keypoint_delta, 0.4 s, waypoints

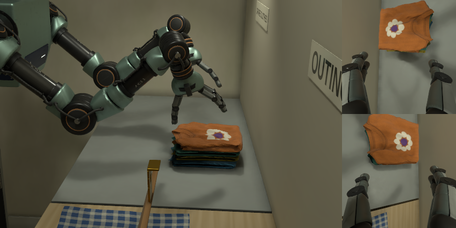R 88 424 1243, 33 88 34, 94 -33 -5, 126, tips 0 -76 146, 12 74 146, -12 74 147. L 101 426 1498, 30 88 -37, -94 34 4, 126, tips 0 75 146, 12 -74 146, -12 -74 146. Base. Camera 628, 1 33 95, 100 -2 0

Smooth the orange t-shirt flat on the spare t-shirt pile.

R456497491543506497523462498t500500500i500500500m500499500 L457496515542506498522463497t500500500i500500500m500501500 B500500500
